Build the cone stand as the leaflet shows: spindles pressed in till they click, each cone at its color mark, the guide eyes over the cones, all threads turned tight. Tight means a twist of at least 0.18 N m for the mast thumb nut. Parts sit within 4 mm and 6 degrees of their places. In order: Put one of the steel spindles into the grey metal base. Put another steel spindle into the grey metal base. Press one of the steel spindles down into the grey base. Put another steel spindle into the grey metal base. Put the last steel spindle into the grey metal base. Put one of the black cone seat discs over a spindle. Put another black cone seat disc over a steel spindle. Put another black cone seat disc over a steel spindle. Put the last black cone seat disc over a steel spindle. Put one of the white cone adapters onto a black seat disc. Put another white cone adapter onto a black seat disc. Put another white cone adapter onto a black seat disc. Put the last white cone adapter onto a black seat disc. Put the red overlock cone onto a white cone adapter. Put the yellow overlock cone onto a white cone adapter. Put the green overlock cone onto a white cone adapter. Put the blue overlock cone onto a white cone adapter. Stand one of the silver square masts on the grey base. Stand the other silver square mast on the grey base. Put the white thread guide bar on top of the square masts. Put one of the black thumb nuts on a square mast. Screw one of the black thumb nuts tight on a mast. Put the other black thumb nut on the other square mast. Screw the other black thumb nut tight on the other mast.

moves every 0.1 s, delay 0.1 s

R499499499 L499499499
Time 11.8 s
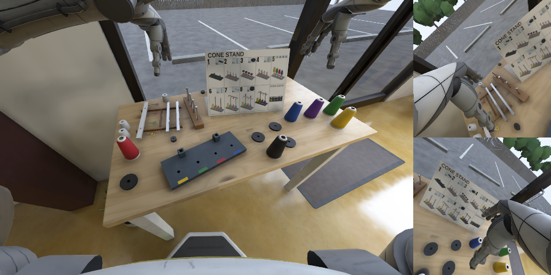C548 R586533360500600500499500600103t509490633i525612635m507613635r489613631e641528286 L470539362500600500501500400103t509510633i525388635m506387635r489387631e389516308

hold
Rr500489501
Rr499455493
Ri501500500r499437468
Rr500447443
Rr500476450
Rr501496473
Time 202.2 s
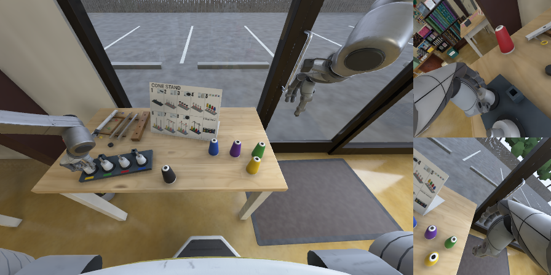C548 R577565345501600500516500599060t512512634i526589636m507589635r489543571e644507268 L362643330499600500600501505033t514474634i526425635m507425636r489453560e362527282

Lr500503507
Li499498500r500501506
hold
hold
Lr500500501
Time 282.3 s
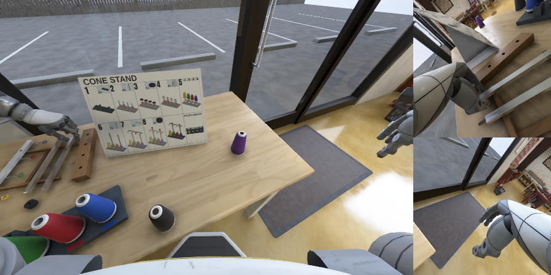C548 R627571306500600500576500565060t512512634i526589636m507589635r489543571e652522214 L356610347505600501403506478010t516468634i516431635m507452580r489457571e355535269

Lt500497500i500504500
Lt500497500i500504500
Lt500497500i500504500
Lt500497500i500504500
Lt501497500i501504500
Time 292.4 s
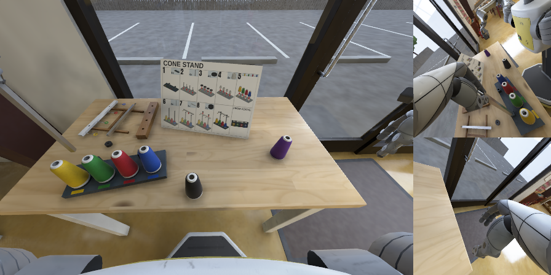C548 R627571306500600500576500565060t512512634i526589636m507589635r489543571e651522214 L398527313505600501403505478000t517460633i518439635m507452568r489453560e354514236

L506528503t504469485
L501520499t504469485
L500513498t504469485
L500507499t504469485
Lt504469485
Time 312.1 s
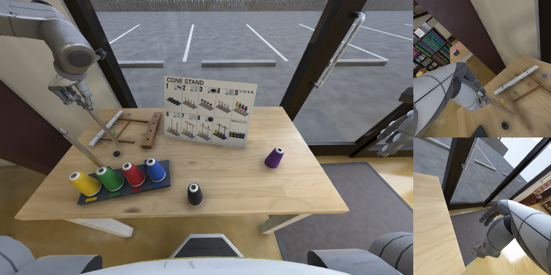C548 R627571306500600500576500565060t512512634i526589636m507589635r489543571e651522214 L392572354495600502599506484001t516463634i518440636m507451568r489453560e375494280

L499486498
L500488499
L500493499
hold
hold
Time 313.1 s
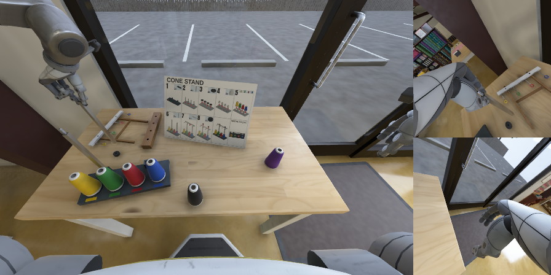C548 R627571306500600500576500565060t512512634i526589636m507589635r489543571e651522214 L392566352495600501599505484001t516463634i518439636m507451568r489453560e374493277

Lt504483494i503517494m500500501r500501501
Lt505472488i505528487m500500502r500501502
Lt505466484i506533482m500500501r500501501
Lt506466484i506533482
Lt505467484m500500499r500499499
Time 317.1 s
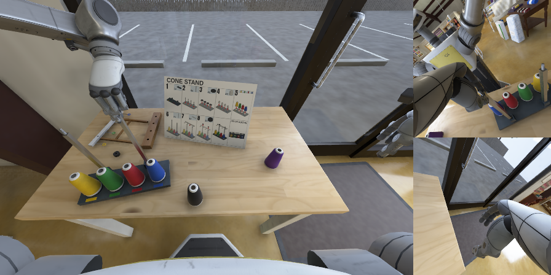C548 R627571306500600500576500565060t512512634i526589636m507589635r489543571e651522214 L441560324499600491477509597000t517461634i517440636m507451568r489453560e387491292

L498504499t505467484
L499504499t505467484
L499503499t505467484
L499503499t505467484
L499503499t505467484i507533482
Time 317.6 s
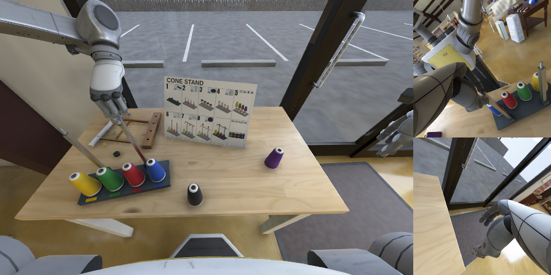C548 R627571306500600500576500565060t512512634i526589636m507589635r489543571e651522214 L440563324499600490477509597000t517461634i517440636m507451568r489453560e386492292

L499503499t505467484
L499502499t505467484
Lt505467484
Lt505467484
Lt505467484
Lt505467484
L500500499t505467484
L501502499t505467484
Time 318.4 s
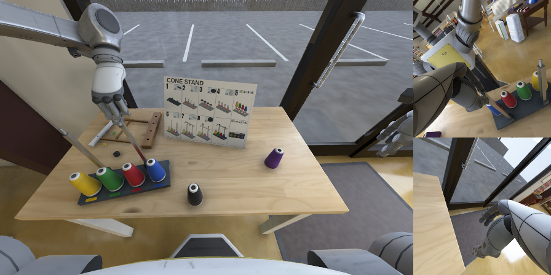C548 R627571306500600500576500565060t512512634i526589636m507589635r489543571e651522214 L440564324499600491477509597000t517461634i517440636m507451568r489453560e386493293

L502505499t505467484
L502506499t505467484
L502506499t505467484
L501506499t505467484
L500506498t505467484e498508504
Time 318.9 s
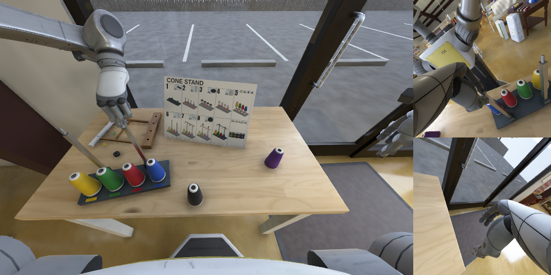C548 R627571306500600500576500565060t512512634i526589636m507589635r489543571e651522213 L441567324499600490477509597000t517461634i517440636m507451568r489453560e387494294

L500506498t505467484e496511504
L499505499t505467484
L499504499t505467484
Lt505467484
Lt505467484
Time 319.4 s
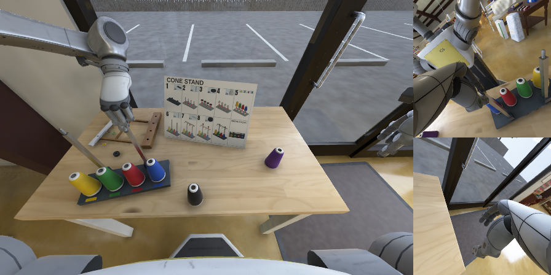C548 R627571306500600500576500565060t512512634i526589636m507589635r489543571e651522213 L441570324499600490477509597000t517461634i517440636m507451568r489453560e386497295

L499501499t505467484
Lt505467484
L499499499t505467484
Lt505467484
Lt505467484
Lt505467484
Lt505467484
L499500499t502483494i503518493
Lt500499500i500501500
Lt500501500i500499500
hold
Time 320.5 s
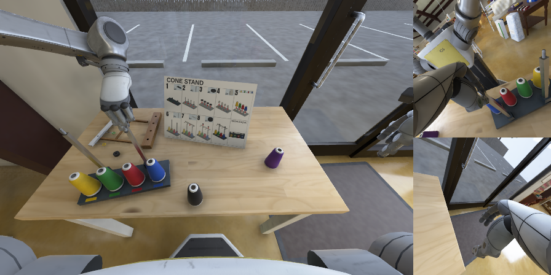C548 R627571306500600500576500565060t512512634i526589636m507589635r489543571e651522214 L441570324499600491477509597001t516462634i517439636m507451568r489453560e386497296

Lt500500499i500500499
Lt500500499i500500499
Lt499504500i499495500m500500501r500500501
Lt499506500i499492499m500499504r500502505
Lt499505501i499493500m500501507r500501505
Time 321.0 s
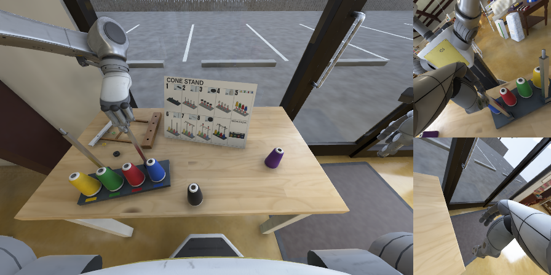C548 R627571306500600500576500565060t512512634i526589636m507589635r489543571e651522214 L441570324499600491477509597006t516466634i517435635m507451569r489453561e386497296

Lt500501500i500497500m500501504r500501506
Lm500502505r500501506
Lt500498500i500501500m500502504
L499493499m500500505r500501504
L499482499m500500502
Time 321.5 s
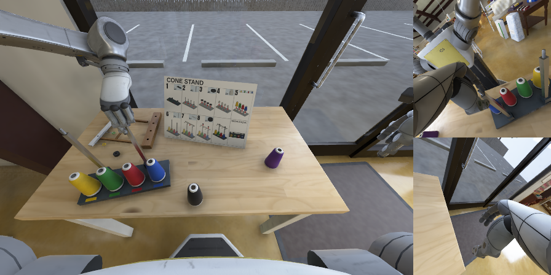C548 R627571306500600500576500565060t512512634i526589636m507589635r489543571e651522214 L441570324499600490477509597009t516468634i517430635m507454577r489456570e386497296

L499474499i500501500m500499502
L499471498
L499474498
L499482499
L500489499
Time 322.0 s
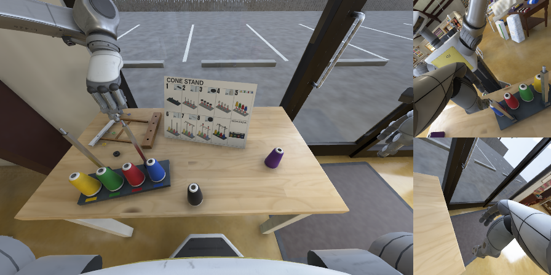C548 R627571306500600500576500565060t512512634i526589636m507589635r489543571e651522214 L441558324499600491477509597009t516467634i517431635m507453580r489456571e385493292

hold
L499499499
hold
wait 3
Lt499505501i500494501m499500504r500501501
Lt497517503i499479503m499499521r500502514
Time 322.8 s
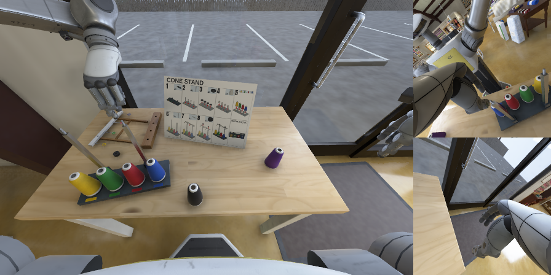C548 R627571306500600500576500565060t512512634i526589636m507589635r489543571e651522214 L441555324499600491477509597009t516467634i517431635m507453580r489456571e386492292

Lt495530501i502468501m497470547r499492539
Lt495534498i506466498m498446548r497452556
Lt496526496i506477497m501441530r499433543
Lt498515497i506488498m502463508r501443518
Lm502483500
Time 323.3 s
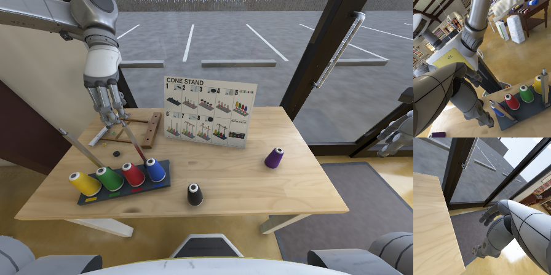C548 R627571306500600500576500565060t512512634i526589636m507589635r489543571e651522214 L441555324499600491477509597097t509507634i522389635m505397636r487404633e386492292

Lr501490498
L498500501t501495501i501502501m500503500r500499499
L489501508500505500500t501491501i500506501m500508500r500505499e504500504
L478503517501511500500t502489501i500509501m500511501r500509500e506502508
L469504525501516500500t502490500i500509499m500511500r500510500e506507512
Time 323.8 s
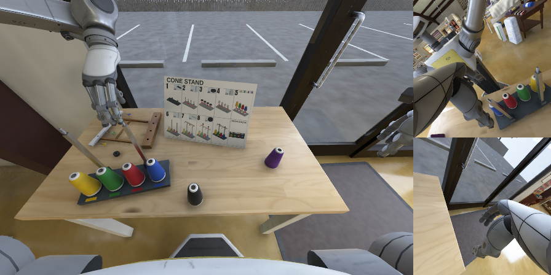C548 R627571306500600500576500565060t512512634i526589636m507589635r489543571e651522214 L438555327499600491482509598093t510503634i525393637m506394635r489392631e386492293

L462505531501519500500t502490500m500511500r500510500e507509514
L458505534501521500500t502490500i500505499m500511500r500511500e511504514
L458505534501521501500t502489500i500507500m500511500r500511500e520493512
L459505533502521501500t502489500i500510500m500511500r500511500e524489512
L459504533502522501500t502490500i500510500m500511500r500511500e521494512
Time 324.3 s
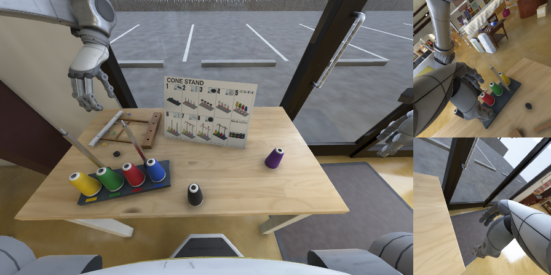C548 R627571306500600500576500565060t512512634i526589636m507589635r489543571e651522213 L418559344498600492518508598062t512487634i525405635m506412635r489409631e392494298

L458504534502522501500t501491500i500510500m500511500r500511500e516502513
L458504534502522501500t501491500i500511500m500505500r500510500e511507513
L458505534502521501500t500498500i500511500m500504500r500505500e509510513
L457505534502521501500t500498500i500505500m500502500r500503500e508511513
L458505534502522501500t500498500i500504500
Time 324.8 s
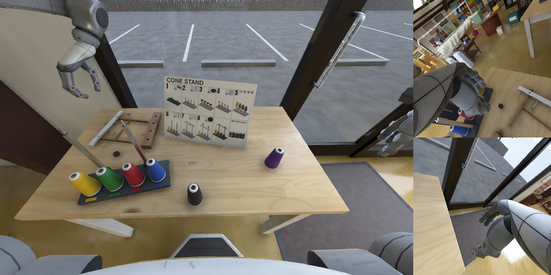C548 R627571306500600500576500565060t512512634i526589636m507589635r489543571e651522213 L395562363497600495555506584036t514476634i525422635m506424635r489423631e399495305

L458505533502522501500i500501500
L459507534502522501500t501489498i500506499m500504499
L459510533502521501500t500499500i500502500m500501500e500524513
L463520530502521501500m500499500e496526510
L469532525502521500500e491527505
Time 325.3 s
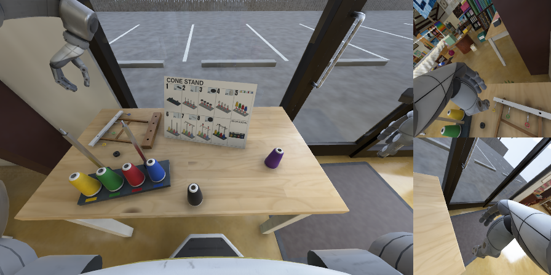C548 R627571306500600500576500565060t512512634i526589636m507589635r489543571e651522213 L373567382496600497583505556027t515470634i525426635m506427635r489424631e400505312

L479543516502522500500m500499500
L489550508502522500500
L496552502502521500500
L499553499502521500500
L500554499501521499500
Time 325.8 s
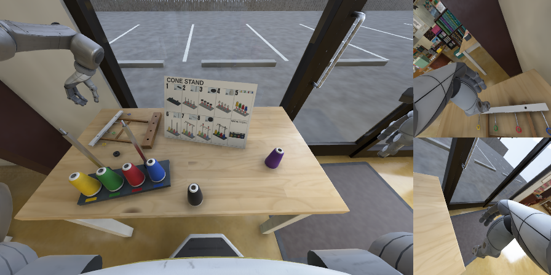C548 R627571306500600500576500565060t512512634i526589636m507589635r489543571e651522213 L366592389496600499598504520031t515473634i525426635m506425635r489425631e393515311

L500552499501521499500
L500545499501518499500
L500535498501514499500
L500524498501509499500e492515498
L501516499501505500500e495514500
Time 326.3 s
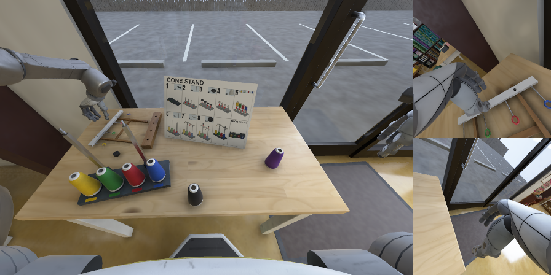C548 R627571306500600500576500565060t512512634i526589636m507589635r489543571e651522213 L366616389498600500599502487031t515473634i525426635m506425635r489425631e387523309

L500507499
hold
L500499499
hold
L500500499
L500505499
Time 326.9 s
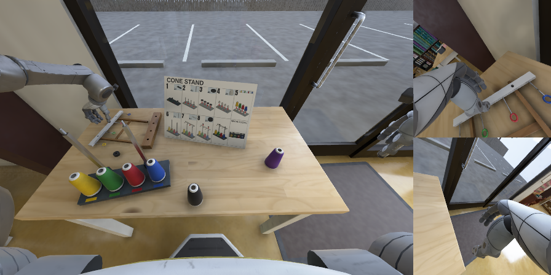C548 R627571306500600500576500565060t512512634i526589636m507589635r489543571e651522213 L366619389497600501599503485031t515473634i525426635m506425635r489425631e385526309

L501510499
L500515499
L500516499
L500514499
L500510498
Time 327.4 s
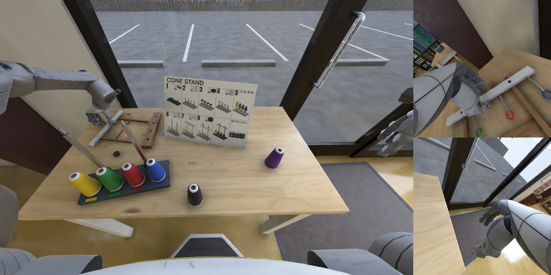C548 R627571306500600500576500565060t512512634i526589636m507589635r489543571e651522213 L366626389498600501599503485031t515473634i525426635m506425635r489425631e386530310

L500506498500500500500
L500503499
hold
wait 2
Lt501497500i500503500m500503500r500503500
Lt501495500i500505500m500505500r500505500
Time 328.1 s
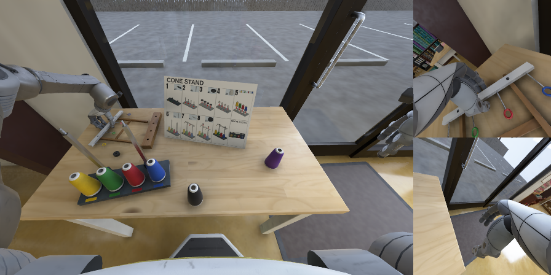C548 R627571306500600500576500565060t512512634i526589636m507589635r489543571e651522213 L366629389497600500599503485031t515473634i525426635m506425635r489425631e386532311

Lm500505500r500505500
Lt501496500i500505500m500505500r500505500
Lt501497500i500505500m500505500r500505500
Lt500497500i500505500m500505500r500505500
Lt500501500i500503500m500505500r500505500
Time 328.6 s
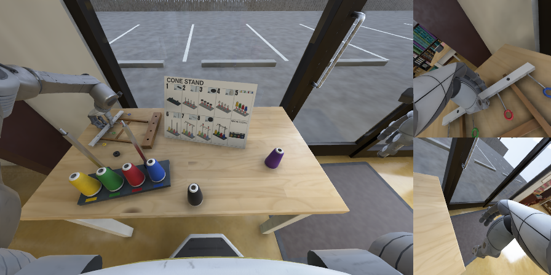C548 R627571306500600500576500565060t512512634i526589636m507589635r489543571e651522213 L366629389497600500599503485018t516467634i525432635m506432635r489432631e386532311

Lt500495499i500502499m500500499r500505500
L500500499t501489497i499504498m500501499r500501500
Lt502483495i499506498m500501498r500502499
Lt501485496m500503499
Lt501486496i499507498
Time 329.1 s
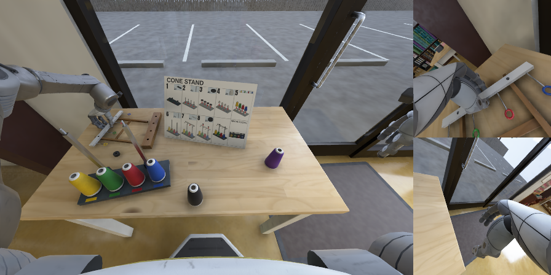C548 R627571306500600500576500565060t512512634i526589636m507589635r489543571e651522213 L366629389497600500599503485016t516466634i525434635m506434635r489435632e386532311

Lt501487496m500504499
Lt501487496
Lt501487496
Lt501486496
Lt501486496
L500494499t501486496
L499486499t501487496
L499474499t501487496m500503499
L500463499t501487496
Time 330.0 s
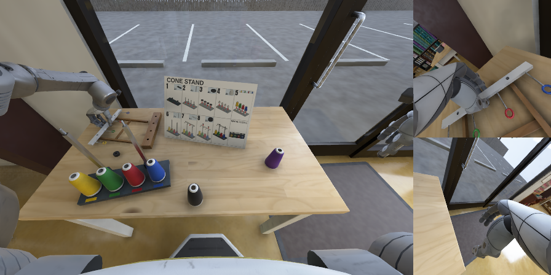C548 R627571306500600499576500565060t512512634i526589636m507589635r489543571e651522213 L366626389497600501599503485015t516466634i524434635m507434635r489435632e386531310

L500455499t501486496
L500450499t501487496
L502447496t501487496
L506446492t501487496
L511448485t501487496
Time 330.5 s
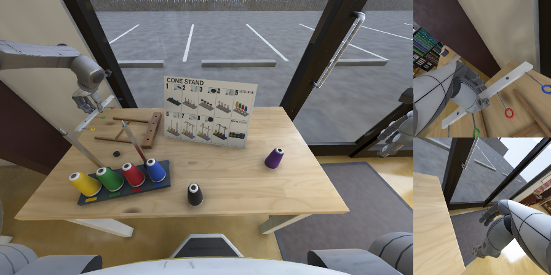C548 R627571306500600500576500565060t512512634i526589636m507589635r489543571e651522213 L367602388497600501599503485015t516466634i524434635m507434635r489435632e383517304

L518453477t500487496e497469481
L524460470499502499500t500487496
L529466465499506500500t500487496
L531472462499512500500t500487496
L532476460499518499500t500487496
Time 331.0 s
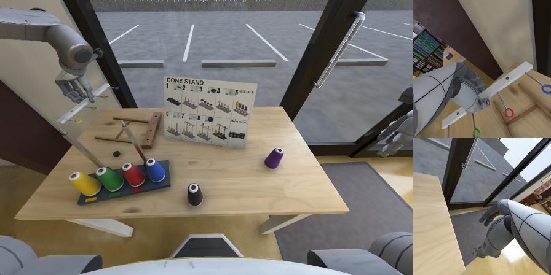C548 R627571306500600499576500565060t512512634i526589636m507589635r489543571e651522213 L379577374497600502598503478015t516466634i524434635m507434635r489435632e378501291

L532478459499522499500t500487496
L533478458499524500500t500487496
L533478458499524500500t500487496
L534479459498524499500t500487496e485499464
L534479459498524499500t500487496e486502465
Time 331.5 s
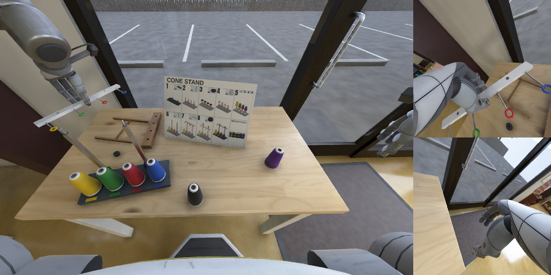C548 R627571306500600499576500565060t512512634i526589636m507589635r489543571e651522214 L396565352497600503580504440015t516466634i524434635m507434635r489435632e368496269

L533479459499525499500t500487496r500503499e486506466
L533479459499524499500t500487496
L533478459499524499500t500487496
L532483461499523499500t500487496
L530491463499522499500t500487496
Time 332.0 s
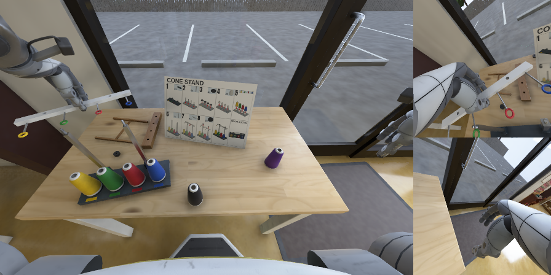C548 R627571306500600499576500565060t512512634i526589636m507589635r489543571e651522214 L415554330499600503546504411015t516466634i524434635m507434635r489435632e360500251

L522502472499518500500t500487496
L512513484499513499500t500487496
L505517494499508499500t500487496
L501513498499504499500t500487496
L500507498t500487496
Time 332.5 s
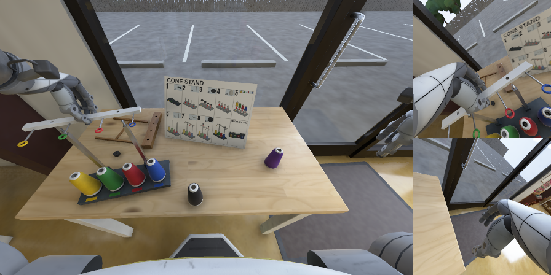C548 R627571306500600500576500565060t512512634i526589636m507589635r489543571e651522214 L423558321499600503522503403015t516466634i524434635m507434635r489435632e357505244

L500502498t500487496
Lt500487496i500507498
Lt500487496
Lt500487496
L499501499500501500500t500487496
L500503499501503500500t500487496
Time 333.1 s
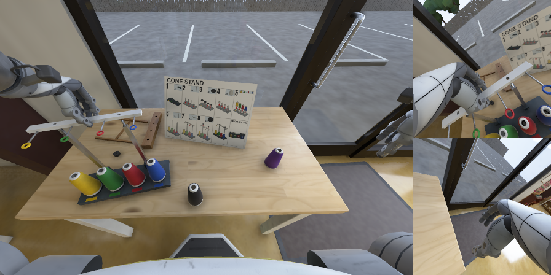C548 R627571306500600500576500565060t512512634i526589636m507589635r489543571e651522214 L423559321500600502522502402015t516466634i525434635m507434635r489435632e357506244

L500503498501503500500t500487496
L500502498500502500500t500487496
L500502499500502500500t500487496
L500503499t500487496
L499503499t500487496
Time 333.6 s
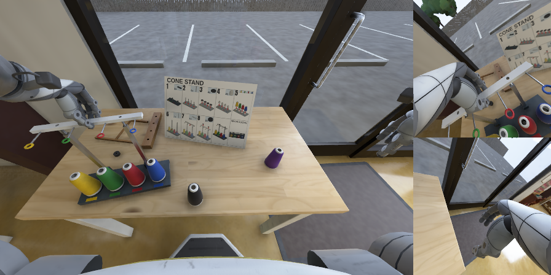C548 R627571306500600500576500565060t512512634i526589636m507589635r489543571e651522214 L423561321500600503517503402015t516466634i525434635m507434635r489435632e356507243

L499503499t500487496
L500503499t500487496
L500502498t500487496
L500501498t500487496
Lt500487496
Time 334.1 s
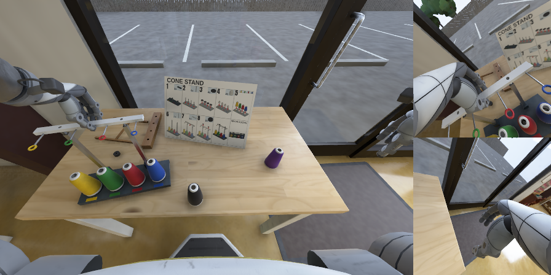C548 R627571306500600500576500565060t512512634i526589636m507589635r489543571e651522214 L423563321500600503517503402015t516466634i525434635m507434635r489435632e356508243

Lt500487496r500504498
Lt500487496
Lt500487496r500503499
L499501499t500487496r500502499
L499503499t500487496
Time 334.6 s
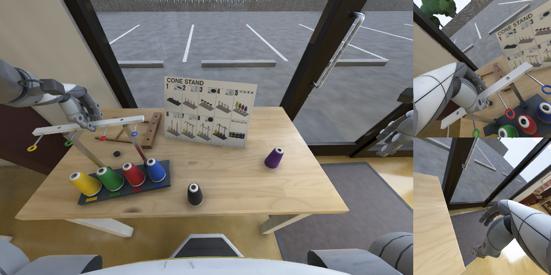C548 R627571306500600500576500565060t512512634i526589636m507589635r489543571e651522214 L423563320500600503517503402015t516466634i525434635m507434635r489435631e356508243

L500505499500499500500t500487496
L500505499t500487496
L500504499t500487496
L499503499t500487496
L499502499t500487496
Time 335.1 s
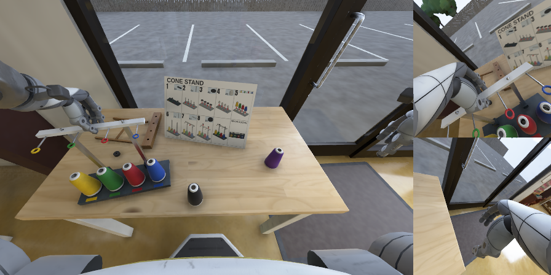C548 R627571306500600500576500565060t512512634i526589636m507589635r489543571e651522214 L423566320500600503518503402015t516466634i525434635m507434635r489435631e356508244

Lt500487496
Lt500487496
Lt500487496
Lt500487496
Lt500493498i499504499m500501499r500501500
Lt500499500i500501500m500501500r500501500
Lt500501500i500499500m500499500r500499500
hold
